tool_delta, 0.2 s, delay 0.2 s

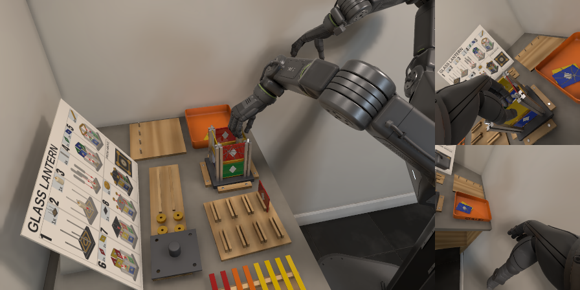R 283 445 961, 0 100 0, -85 0 53, 81, tips 13 -10 103, 18 89 104, 3 90 105, -11 90 102, -24 88 86. L 66 553 734, 0 100 0, 98 0 21, 14, tips 13 -26 105, 18 -53 105, 3 -53 105, -10 -53 102, -23 -53 92. Base. Camera 695, -1 64 77, 100 1 0

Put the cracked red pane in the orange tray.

R500500500 L500500493500500500502t500501500i500500500m500500500r500499500l500497500 B500500500
